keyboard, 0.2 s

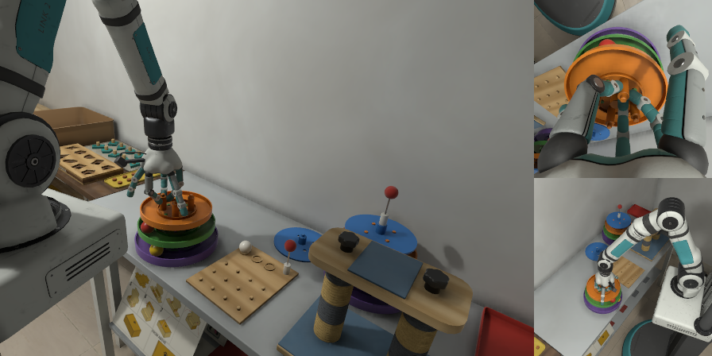R -248 434 786, 0 100 0, 43 -1 90, 13, tips 0 -14 145, 90 -29 145, 9 12 145, -8 12 145, -98 -32 141. Base. Camera 583, 4 40 91, 100 -9 0

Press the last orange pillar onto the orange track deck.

> f1 thumb 0 -9 4 middle 4 7 3 ring -4 7 4
